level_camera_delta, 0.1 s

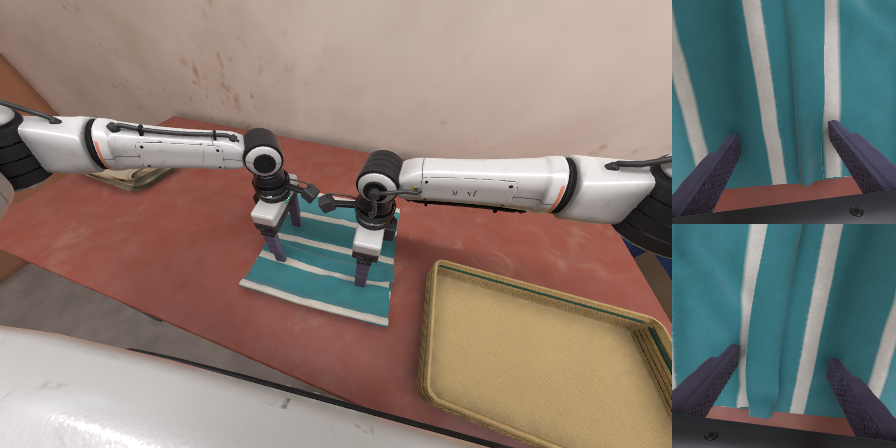R 69 469 277, 1 100 4, 25 -4 97, 100. L -121 469 342, 1 100 4, -25 4 -97, 100. Base. Head 12 50. Camera 1287, 0 77 64, 100 0 0

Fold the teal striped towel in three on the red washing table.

R502500509500500500500 L502500508500500500500 B500500500
